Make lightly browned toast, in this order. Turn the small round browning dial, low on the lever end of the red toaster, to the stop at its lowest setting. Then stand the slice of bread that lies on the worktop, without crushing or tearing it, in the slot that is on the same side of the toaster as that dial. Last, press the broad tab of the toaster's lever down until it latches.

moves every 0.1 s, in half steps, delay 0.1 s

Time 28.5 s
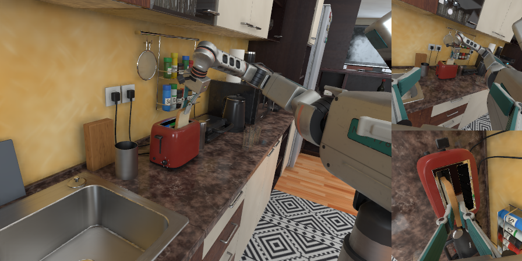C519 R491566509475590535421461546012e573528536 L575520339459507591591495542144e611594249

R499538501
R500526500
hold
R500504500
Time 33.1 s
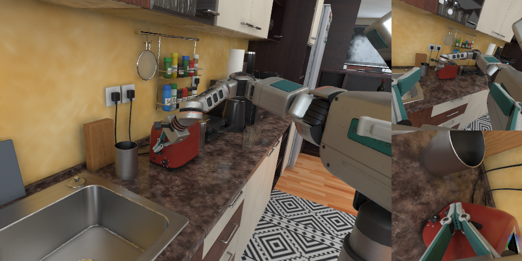C519 R465603484450576542446435553000e550535520 L575520339459507591591495542144e611594249

R497484494
R499464487500500500521
R502440473
R509422461500500500540
R518408447501500499540
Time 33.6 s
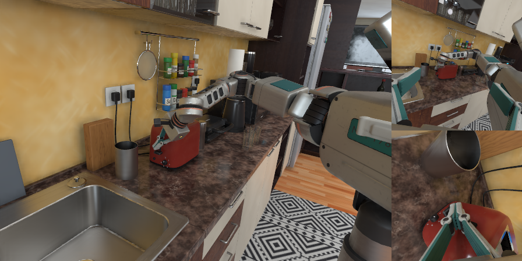C519 R465597481450576542446435553011e549532519 L575520339459507591591495542144e611594249

R525400437501500499540
R528398431500502497528
R531400431
R528408437500502500500
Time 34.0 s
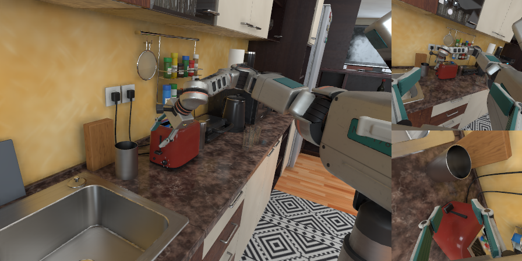C519 R469581471451576542446435553070e547523514 L575520339459507591591495542144e611594249

R524418444500500500500
R519436456
R513452468
R507472482
